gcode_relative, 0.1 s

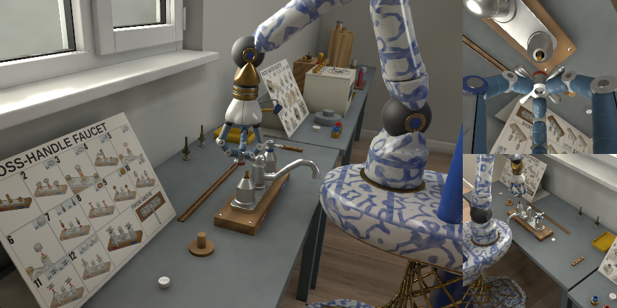R 421 164 182, 1 -1 -100, -25 97 -1, 18, tips 0 -17 132, 14 8 132, -15 8 132. Base. Camera 127 1008 556, 33 -86 -38, -93 -37 5

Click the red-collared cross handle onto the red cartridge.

G91 G1 X0.2 Y0.1 Z-0.6 A0.1 B0.0 C0.0 S3.1
